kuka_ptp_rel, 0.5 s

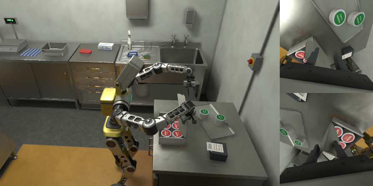R joints 110 38 -94 72 -63 88 88, 536 -175 243, 6 34 -94, -77 -58 -26, 48. L joints 112 22 -103 50 124 -83 -100, 602 131 254, 13 -36 -93, 78 -54 32, 48. Torso joints 438. Base. Camera 302 -1320 1308, -7 81 -59, 100 9 0

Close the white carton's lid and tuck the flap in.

R: PTP_REL {A1 -0.04, A2 -0.03, A3 -0.01, A4 -0.10, A5 0.00, A6 0.01, A7 -0.07}
R: GRIP(47.8)
L: PTP_REL {A1 -1.11, A2 -2.02, A3 -0.01, A4 -3.28, A5 0.26, A6 -2.36, A7 -0.58}
